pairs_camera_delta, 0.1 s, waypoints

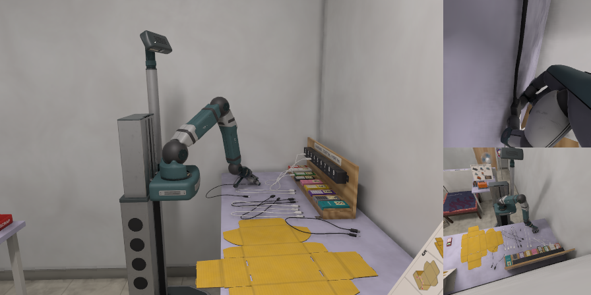R 228 214 1796, 82 54 16, -6 -20 98, 5, tips 18 32 106, 18 60 108, 6 45 62. Base. Camera 580, -3 -98 -20

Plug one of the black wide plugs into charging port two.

position x=+0 y=+1 z=+0 rotation rx=+0.0 ry=-0.1 rz=+0.0 grip=-5 thumb thumb_x=+0 thumb_y=+3 thumb_z=-2 index index_x=+1 index_y=-8 index_z=-4 middle middle_x=+0 middle_y=+0 middle_z=+1 | base forward=+0 left=+0 turn_left=+0.0
